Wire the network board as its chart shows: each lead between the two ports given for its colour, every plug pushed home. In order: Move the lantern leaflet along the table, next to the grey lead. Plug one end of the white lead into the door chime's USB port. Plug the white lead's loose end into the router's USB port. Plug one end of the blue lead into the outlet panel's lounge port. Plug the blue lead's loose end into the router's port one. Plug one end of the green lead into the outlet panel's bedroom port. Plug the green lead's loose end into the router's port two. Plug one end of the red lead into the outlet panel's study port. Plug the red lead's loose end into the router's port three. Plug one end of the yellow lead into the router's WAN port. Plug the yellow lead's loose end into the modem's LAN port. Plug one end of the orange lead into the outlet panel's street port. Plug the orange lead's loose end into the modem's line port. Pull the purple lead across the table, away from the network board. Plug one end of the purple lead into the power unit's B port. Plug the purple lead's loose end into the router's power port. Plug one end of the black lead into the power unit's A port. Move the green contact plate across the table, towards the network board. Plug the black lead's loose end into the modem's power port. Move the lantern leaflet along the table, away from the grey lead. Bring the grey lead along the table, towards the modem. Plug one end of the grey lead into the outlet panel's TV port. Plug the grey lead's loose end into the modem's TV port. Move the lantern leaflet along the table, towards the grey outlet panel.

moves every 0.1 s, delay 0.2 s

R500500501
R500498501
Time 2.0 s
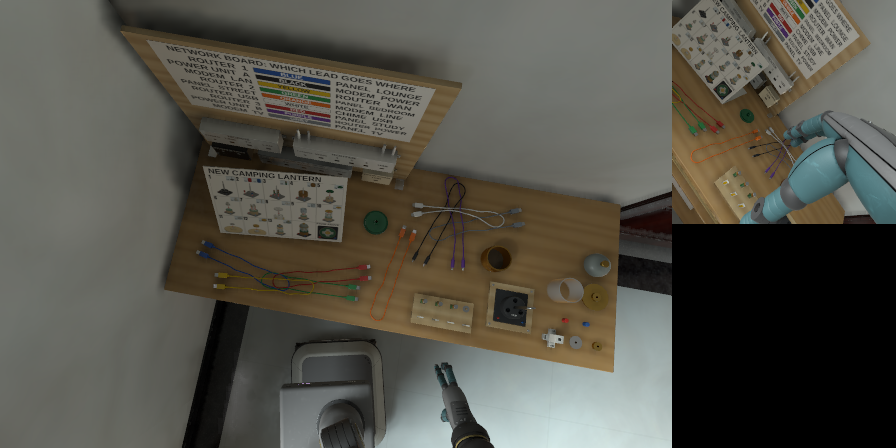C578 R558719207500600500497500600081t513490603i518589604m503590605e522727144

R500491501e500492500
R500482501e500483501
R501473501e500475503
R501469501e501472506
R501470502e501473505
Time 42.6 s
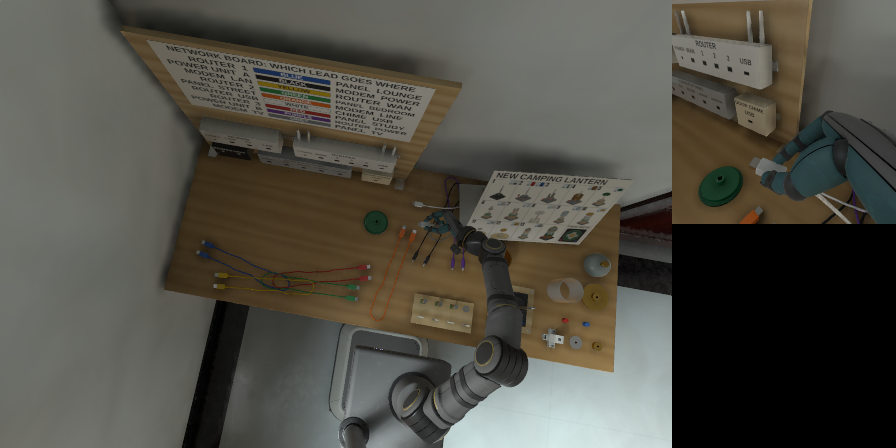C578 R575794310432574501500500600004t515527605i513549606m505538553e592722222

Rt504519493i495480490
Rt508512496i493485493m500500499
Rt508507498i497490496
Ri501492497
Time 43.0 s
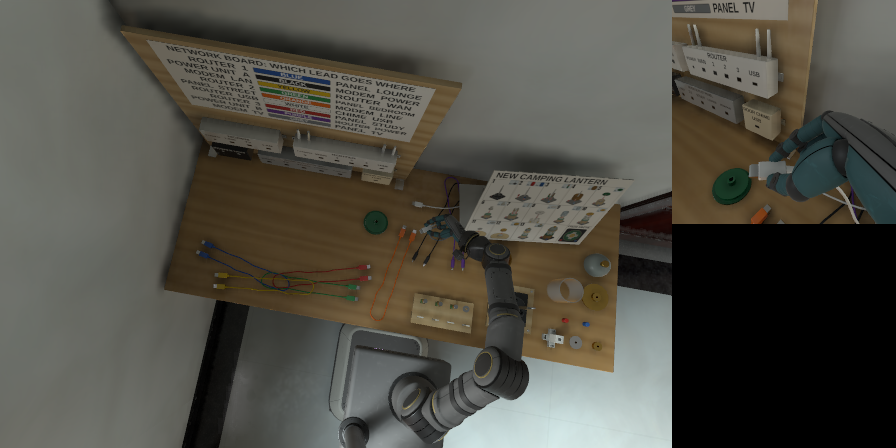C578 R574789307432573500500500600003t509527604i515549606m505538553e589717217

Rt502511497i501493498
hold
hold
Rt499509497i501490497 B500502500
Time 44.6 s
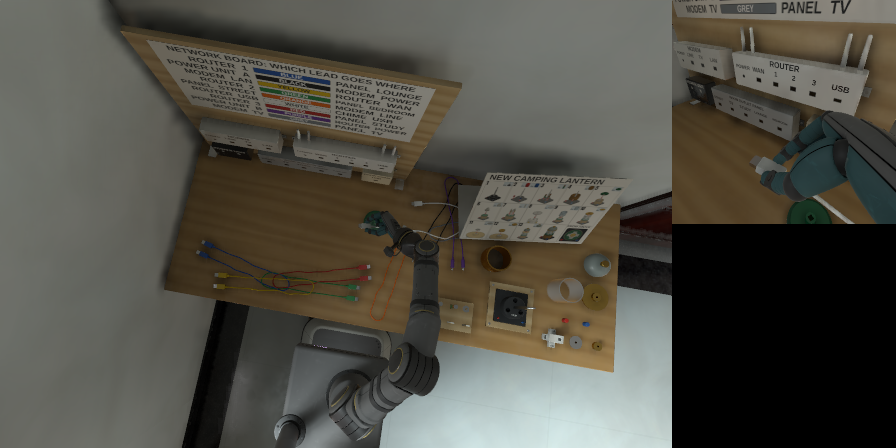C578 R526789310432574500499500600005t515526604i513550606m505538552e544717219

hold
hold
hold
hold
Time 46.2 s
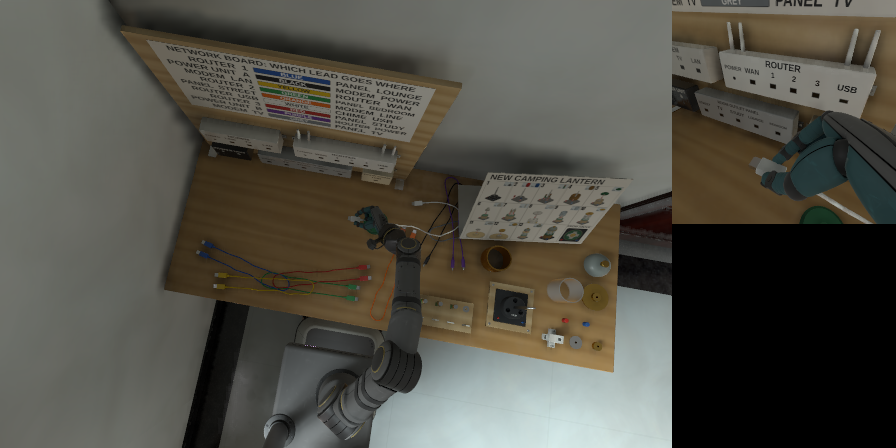C578 R521791316434574509516502599005t514526605i514550606m505538552e534716221

R502503520497526500500t501517494i502482493
R503502518498525500500t502518493i503481492
R504502515498525500500t502519493i504480492
R505501512499525499500i504480491
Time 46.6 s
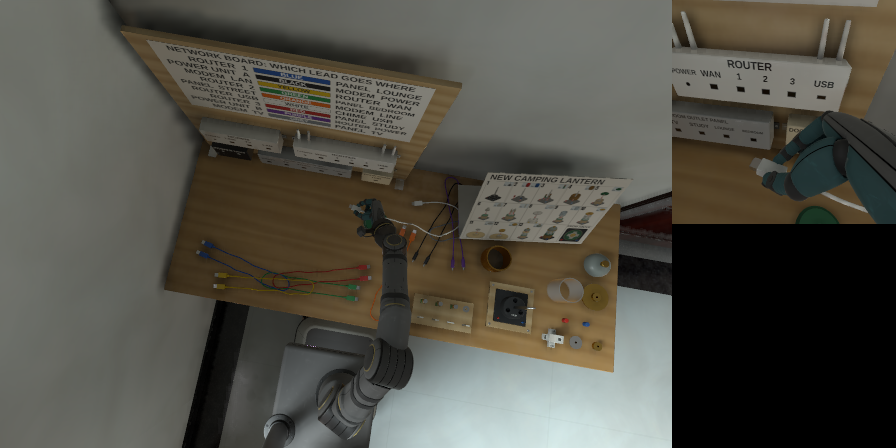C578 R522792324439575524543506590004t513527604i513550606m505538552e530715222

R505501509499526499500
R505501507499526499500
R506501504499525500500
R506501502500524500500
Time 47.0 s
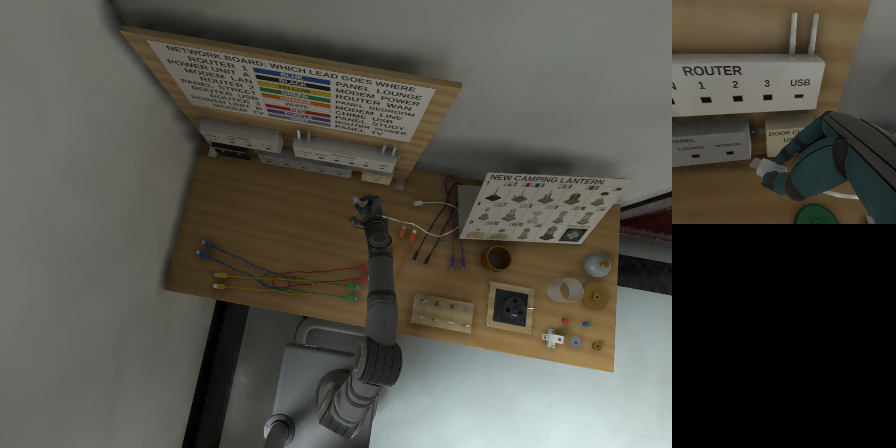C578 R524793328449576539567507574004t513527604i513549606m505538552e525714224

R506501498500524500500e436503507
R507501496500524499500e423511508
R507498494500524499500e410521506
R507495492501525498500
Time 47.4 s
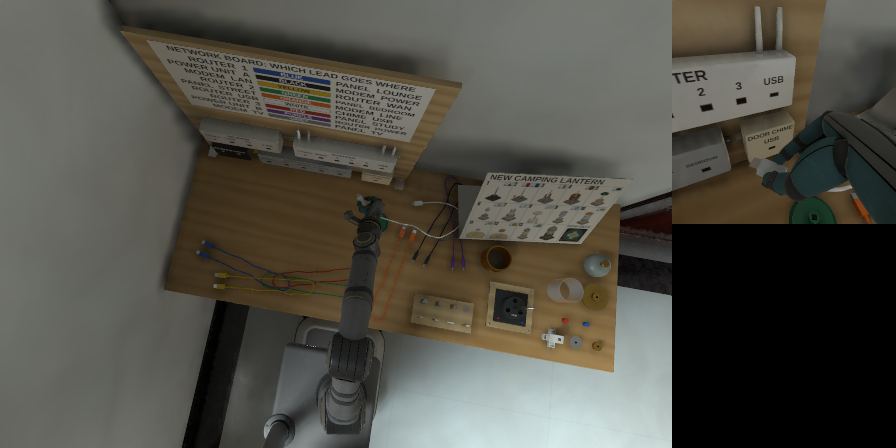C578 R526794329461576551585508553004t513527604i513549606m505538552e510713226

R506493489502525498500
R505492487503525497500
R505493485503525497500
R505495483502525497500
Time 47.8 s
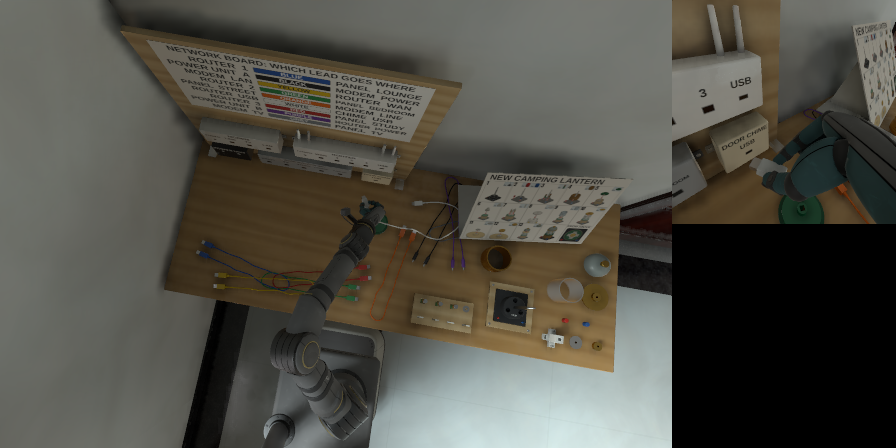C578 R529793326477576561596507527004t513527604i513549606m505538552e482722228

R505499483502526496500
R505502484502525496500
R506516496502522496500
R507532511502516497500
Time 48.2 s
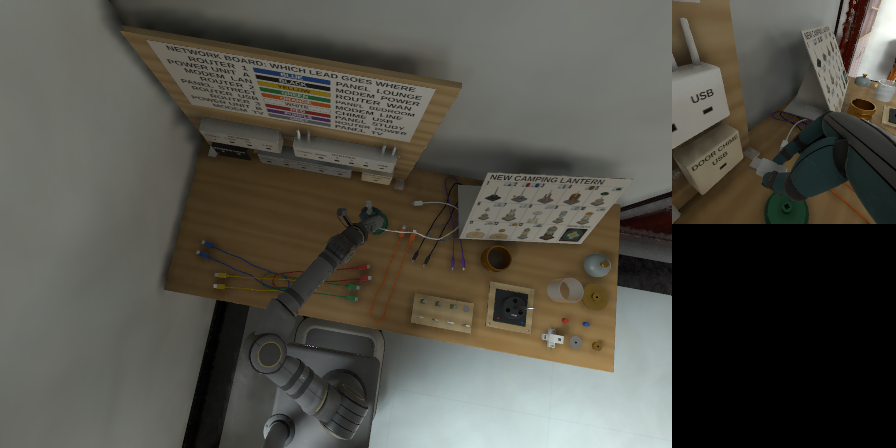C578 R531792321498575566600503500004t513527604i513549606m505538552e462740226

R508549525501510498500t502515495i503485494
R509558531t501511496i502488496
R509559536t501514495i502486495
R510555541500500500500t502516495i502484494
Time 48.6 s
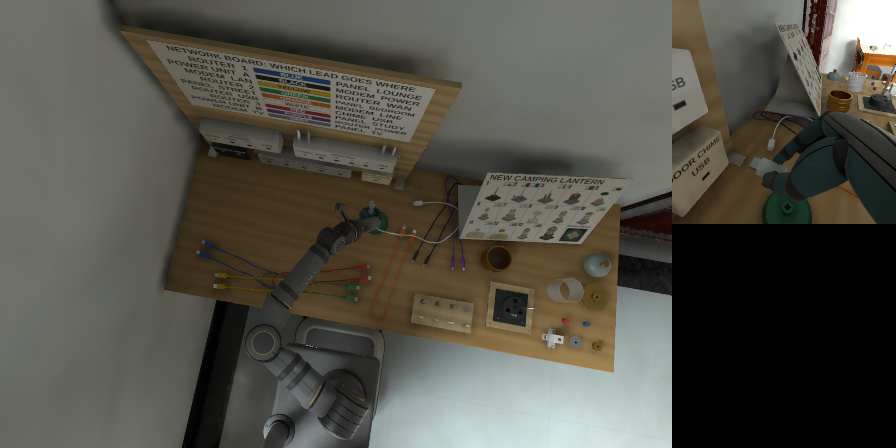C578 R533802325512573567598500482004t513527604i514550606m505538552e458759230

R510540544t502518494i503482493
R510523543t503519493i504480492
R508508532
R505501518
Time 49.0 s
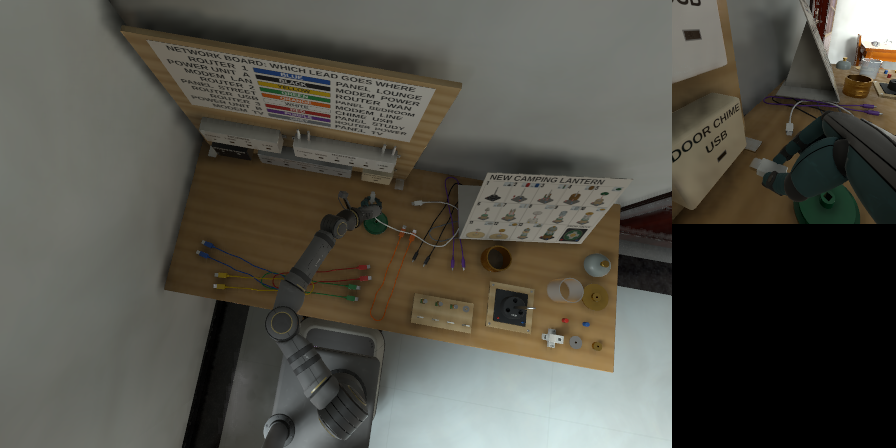C578 R536819339514573567598500481004t513527604i513550606m505538552e469773239

Rt502519493
Rt501515495i503485494
Rt501509497i502490497
Ri502491497
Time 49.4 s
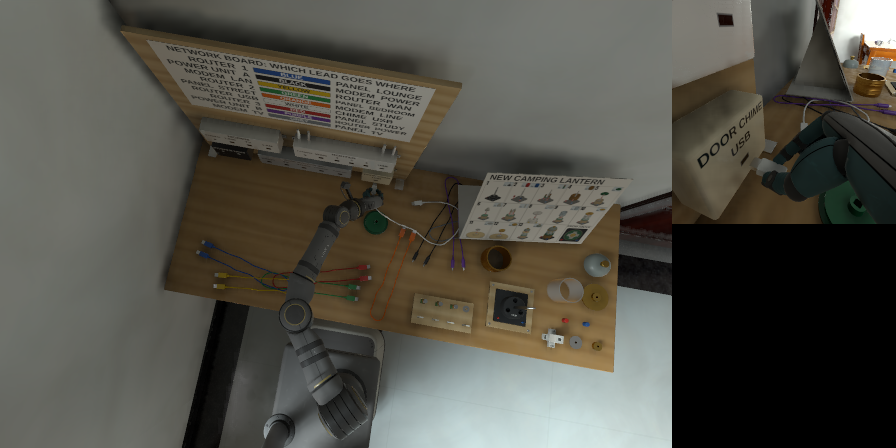C578 R537820345513573567598500481004t514527604i513550606m505538552e477776244

hold
hold
hold
R502499500
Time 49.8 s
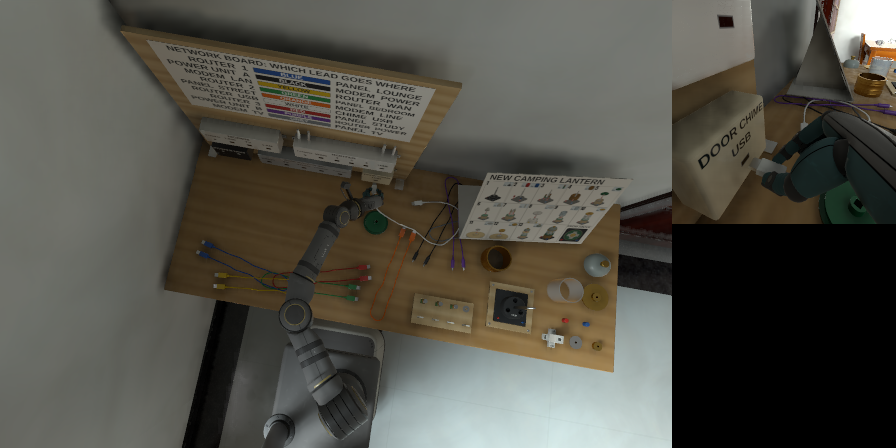C578 R537820345513573567598500481005t514526604i514550606m505538552e477776244

hold
hold
hold
R500501502496504501500
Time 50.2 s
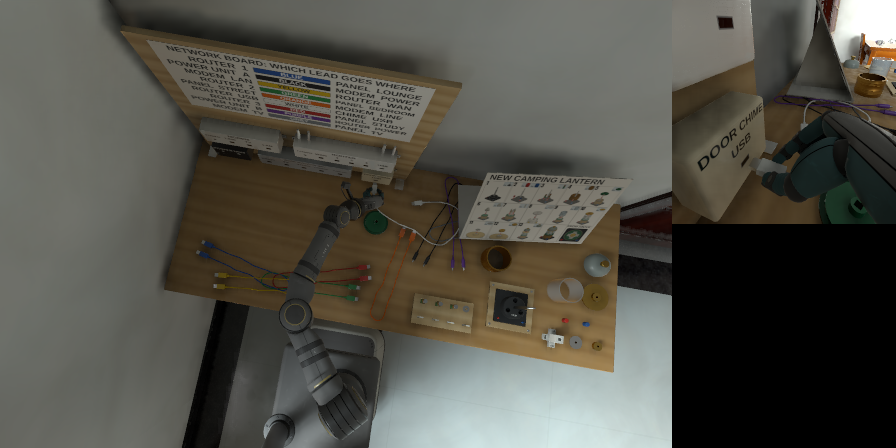C578 R538820345513573567598500481005t514526604i514550606m505538552e477776244

R500501503493508502500
R501501503
hold
R501500500499501500500
hold
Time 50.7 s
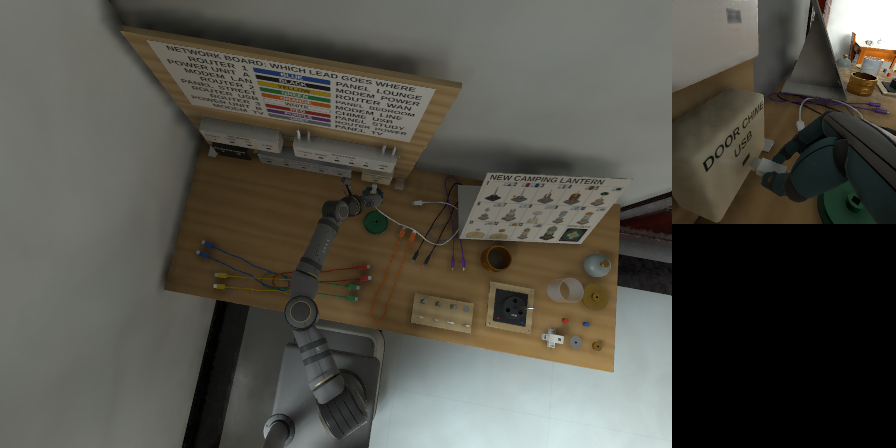C578 R538820346516577562597500475005t514526604i514550606m505538552e482776246

hold
hold
hold
hold
hold
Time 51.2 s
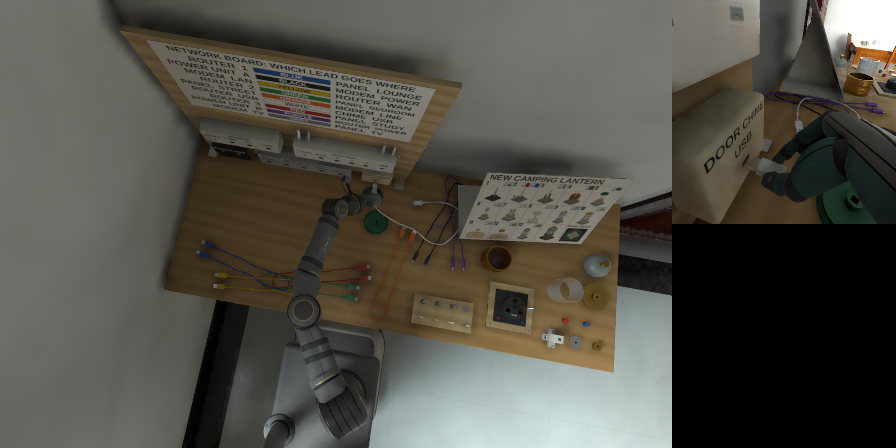C578 R538821346517577561597500474005t514526604i514550606m505538552e483776247

hold
hold
hold
hold
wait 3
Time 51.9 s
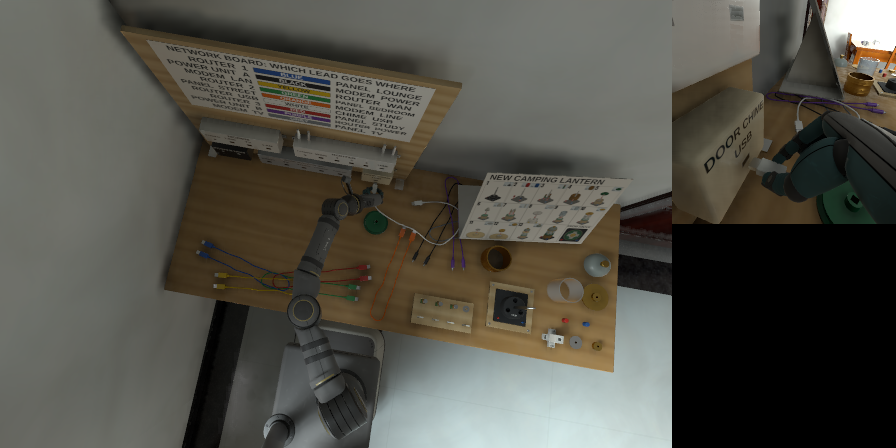C578 R538821346516577561597500474005t514527604i514550606m505538552e483776247

hold
hold
hold
hold
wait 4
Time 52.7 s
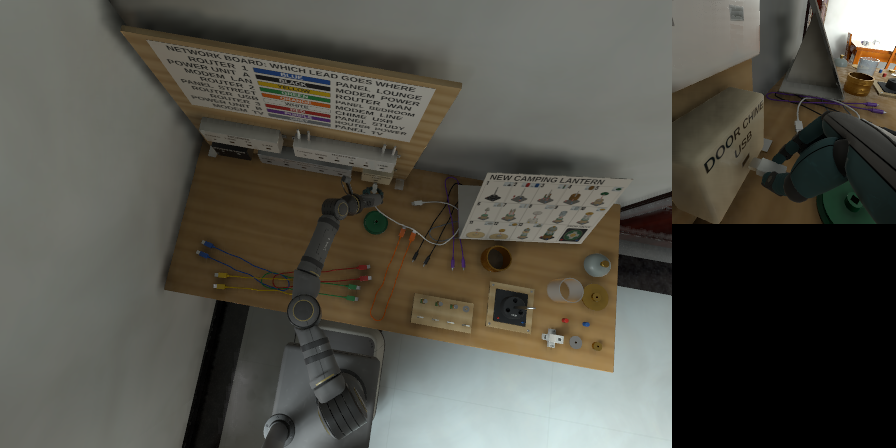C578 R538821346516577561597500474005t514527604i514550606m505538552e483776247

R501499502
R502499503
R502498504
R502499504
R501498504
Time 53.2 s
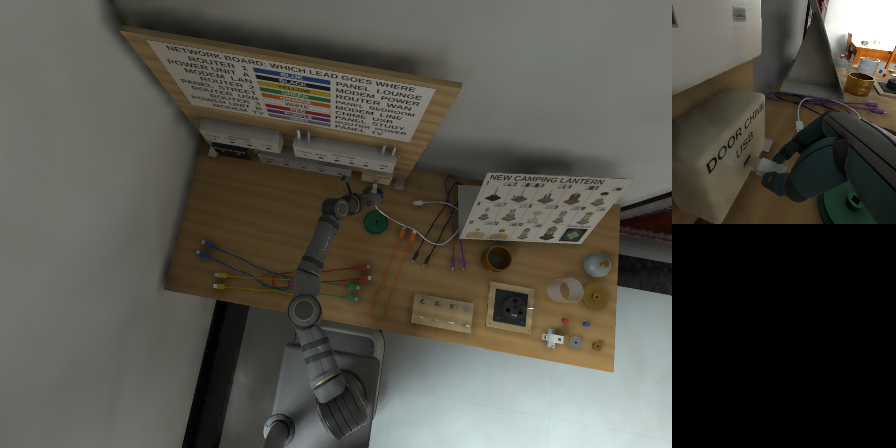C578 R538820346516577561597500474005t514527604i514550606m505538552e484776247

R501498503
R501497503
R501496503t503510497i501489496
R501497503t503512497i501487496
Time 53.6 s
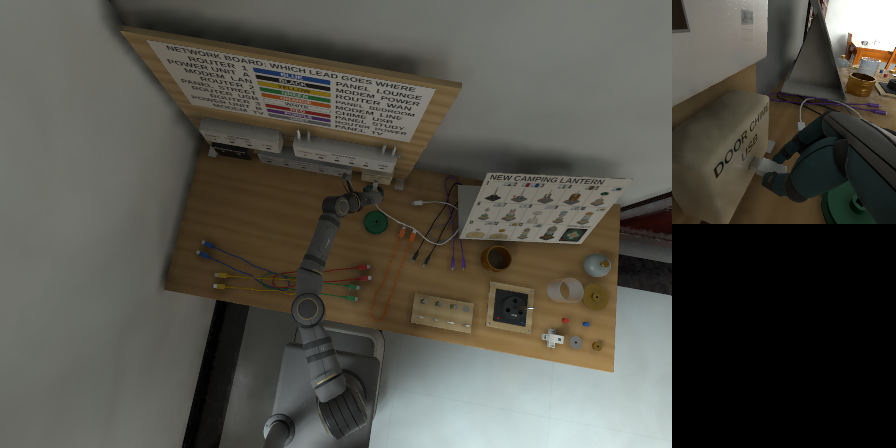C578 R538820347516577561597500474005t513527604i514550606m505538552e486776248

Rt504513496i502485495
Rt504515495i503483494
Rt504517494i504481492
Rt504519493i504480491
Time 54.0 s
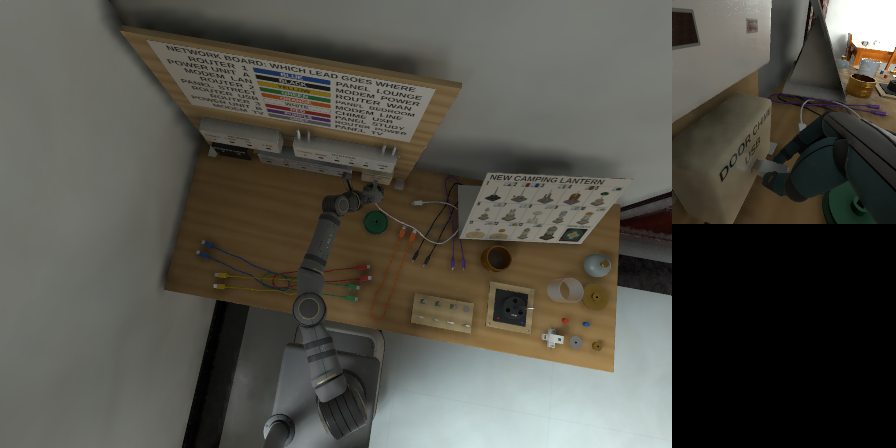C578 R538819348516577561597500474004t513527604i513550606m505538552e487775248

Ri500479491
Rt501514495i498485493
hold
Rt499496502i499504502m500499510
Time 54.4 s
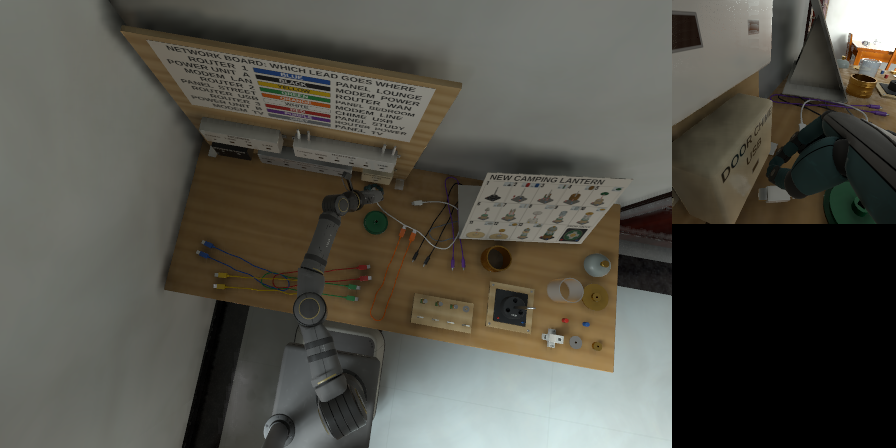C578 R538819348516577561597500474000t514534602i515541603m505538552e487775248

Rt500500502i500502502
hold
R501500498t500503501i500498501
R500500496t500503500
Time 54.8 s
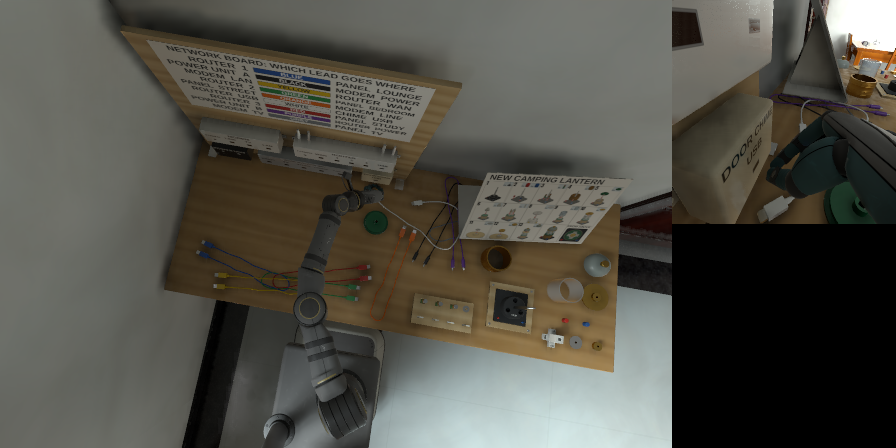C578 R538819348516577561597500474000t512532604i514544605m505536559e487775248

R500500496t501509497i501491497m500500499
Rt502517493i503483493m500500497
Rt502512496i502490496
Rt501504499i500499500m500500497
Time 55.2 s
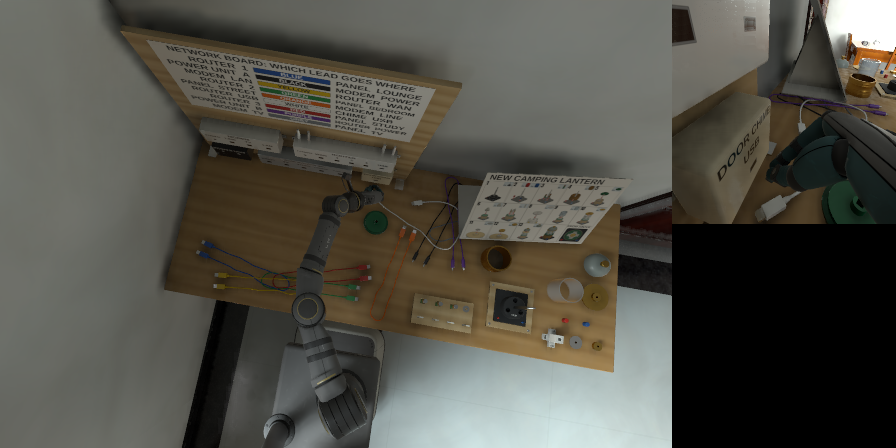C578 R538819347516577561597500474000t512534605i514542605m505537562e486775248

hold
Rt501505499i500497499
R500498496t501504499i501497499
R498496485t501498499i500504500m500500501
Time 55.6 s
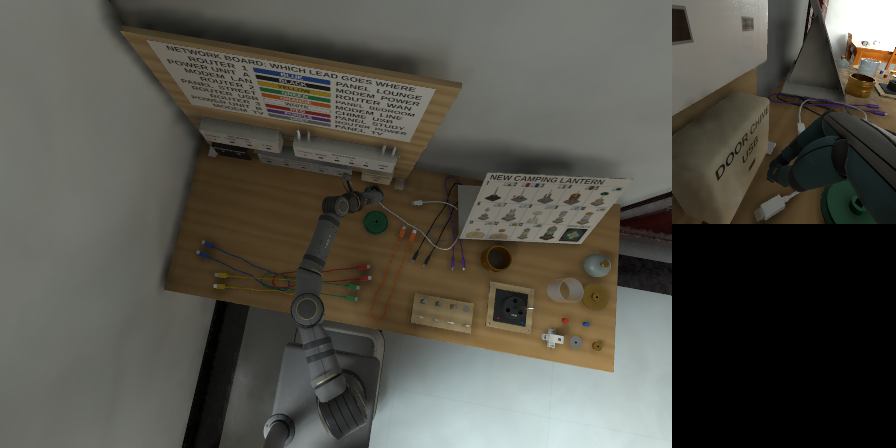C578 R538819347516577561597500474000t511534605i514543605m505537558e485775248

R498490475500497500500t501489500i499513501m500500503
R501481467500491500500t501486500i499517501m500500504
R505471466500486500500
R509467469500482500500i499507499m500500502
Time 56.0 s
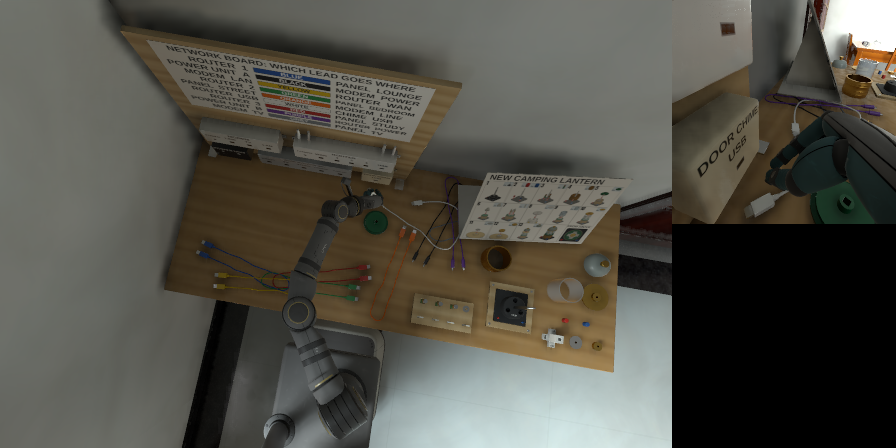C578 R537818343515577562597500476001t512529605i514549607m505536560e480774246

R511466473500481500500t500498499
R513466477499480500500
R511470481499483500500
R508480488499489499500
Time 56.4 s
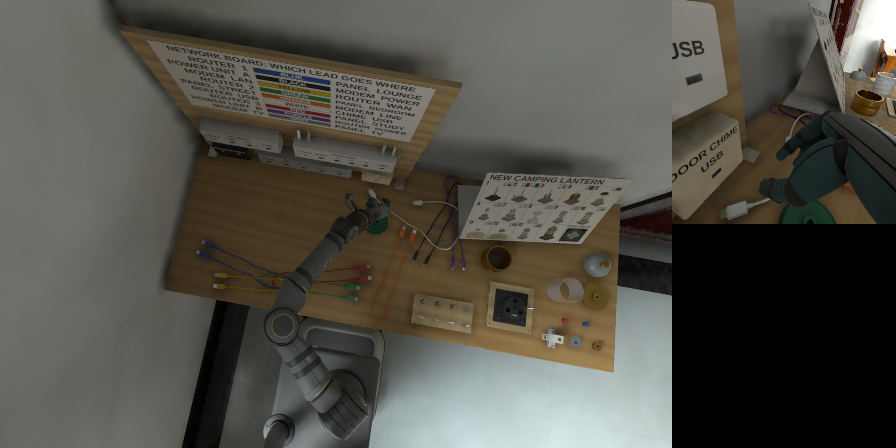C578 R539807333502577564600500496015t512520604i513558606m505536562e469758239

R503491494
Rt500501501
hold
hold
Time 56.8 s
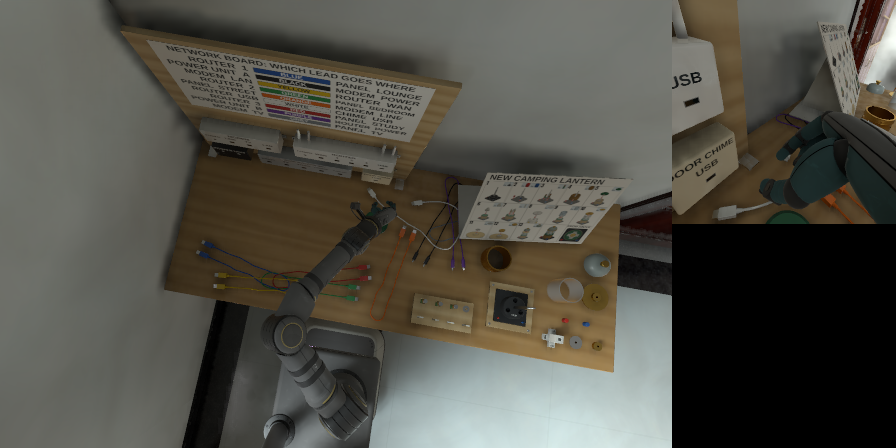C578 R541801329495577563600500508015t512520604i513559606m505536562e473740236

hold
R501503500e500505500
R501511500e500512500
R501520500e500521500
R501528500e500527501
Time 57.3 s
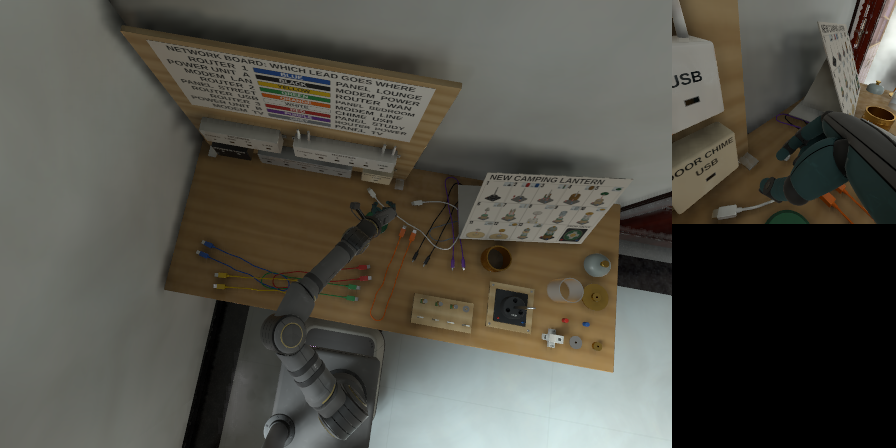C578 R541801329495577563600500509014t513521605i513559606m505536562e473740236

R501533500e501529502
R501532500e501528501
R501529500e500528500
R501521500e499527499
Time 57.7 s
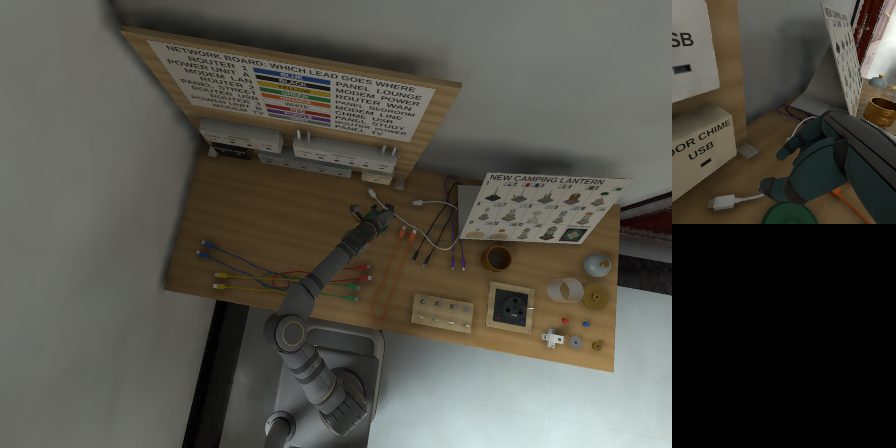C578 R541811329495577563600500509014t513521605i513559606m505536562e473748236

R501513500e498519498
Re499509499
hold
hold
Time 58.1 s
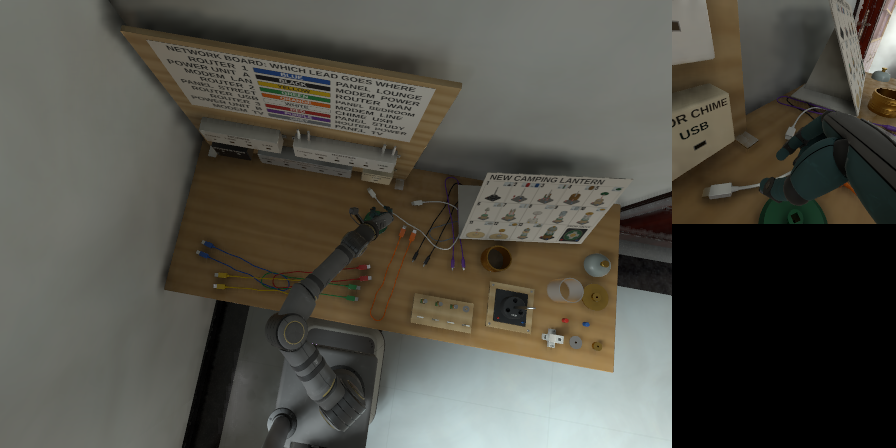C578 R541818329495577563600500509014t513521605i513559606m505536562e473757236

hold
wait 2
Re506492499
Re512484499
Re516479498
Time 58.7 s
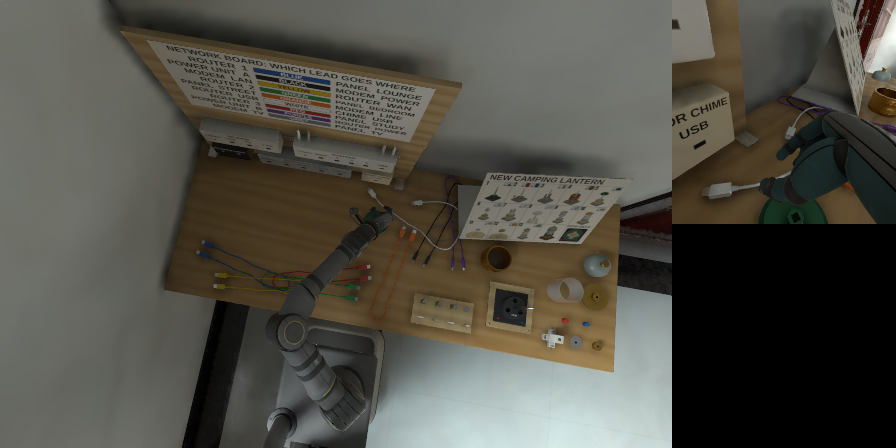C578 R541818329495577563600500509014t513521605i513559606m505536562e473757236

R500499500e515481498
Re514484499
hold
Re512488499
